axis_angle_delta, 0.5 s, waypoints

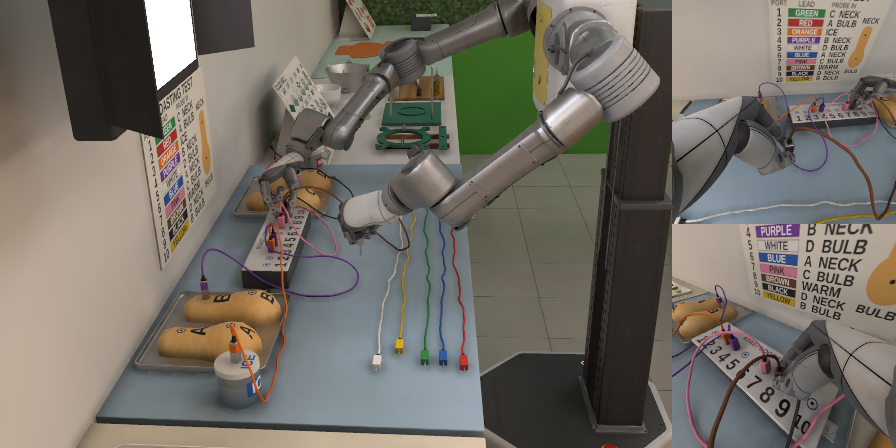R 721 175 69, -19 52 -83, 94 35 0, 3, tips 16 37 134, 18 64 135, 7 48 73, -11 44 66. L 511 473 153, 9 -57 -82, -99 -16 0, 2, tips 16 -38 134, 17 -63 136, 7 -48 67, -11 -46 60. Base. Camera 372 1857 801, 12 -90 -41, -99 -11 -5

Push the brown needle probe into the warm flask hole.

right position: 0.3 -0.7 1.9; rotation: 0.93 -0.37 -0.01 0.1; gripper: 1.6; thumb: -0.1 -0.9 0.0; index: -0.2 0.6 0.0; middle: 0.0 0.0 0.4; ring: 0.0 -0.1 0.4
left position: 0.3 -1.9 0.2; rotation: -0.13 0.19 0.97 0.5; gripper: 0.0; thumb: 0.2 -1.1 -0.3; index: 0.2 1.1 -0.4; middle: 0.0 0.0 0.0; ring: 0.0 0.0 0.0
base: 0.0 0.0 0.0
